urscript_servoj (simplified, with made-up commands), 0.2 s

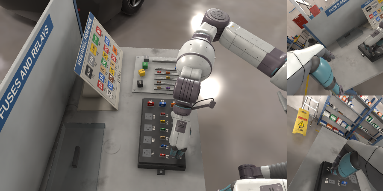R joints 135 48 -92 122 99 -48 -2, 615 9 73, 3 10 -99, 25 96 10, 0, tips 21 46 153, 25 66 155, 9 56 79. L joints 151 70 -67 136 -85 101 -114, 501 247 288, 0 0 -100, -100 0 0, 119, tips 22 14 152, 30 -130 154, 6 -130 154. Torso joints 280. Camera 740 411 905, 1 -63 -77, -100 -4 1
right: servoj([2.3521, 0.8375, -1.6012, 2.1238, 1.7216, -0.8413, -0.0393])
right: rq_move(255)
right: set_thumb([0.021, 0.046, 0.153])
right: set_index([0.025, 0.066, 0.155])
right: set_middle([0.009, 0.056, 0.079])
left: servoj([2.6353, 1.2188, -1.1713, 2.3749, -1.4764, 1.7620, -1.9910])
left: rq_move(0)
left: set_thumb([0.022, 0.014, 0.152])
left: set_index([0.030, -0.130, 0.154])
left: set_middle([0.006, -0.130, 0.154])
set_torso([0.280])

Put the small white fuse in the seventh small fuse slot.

right: servoj([2.3517, 0.8373, -1.6016, 2.1244, 1.7198, -0.8413, -0.0381])
right: rq_move(254)
right: set_thumb([0.022, 0.057, 0.150])
right: set_index([0.027, 0.056, 0.152])
